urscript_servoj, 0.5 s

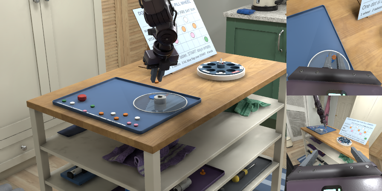R joints -7 48 -6 92 -75 34 165, 356 -198 184, 9 97 -23, 96 -2 28, 110. L joints 39 98 -105 116 0 -30 -68, 274 460 73, 41 20 -89, 44 -90 -1, 15. Torso joints 894. Base. Camera -1182 375 564, 93 9 -36, 8 -100 -4
servoj([-0.1235, 0.8414, -0.0993, 1.5986, -1.3145, 0.5953, 2.8735]) # right
rq_move(0) # right
servoj([0.6841, 1.7019, -1.8317, 2.0219, -0.0013, -0.5205, -1.1933]) # left
rq_move(221) # left
set_torso([0.894])
set_base([0.000, 0.000, 0.0000])

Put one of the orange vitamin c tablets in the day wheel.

servoj([-0.1258, 0.8417, -0.0979, 1.6006, -1.3139, 0.5953, 2.8738]) # right
servoj([0.7589, 1.4407, -1.6759, 2.0077, -0.2091, -0.5632, -1.3733]) # left
rq_move(232) # left
set_base([0.000, 0.000, -0.0001])
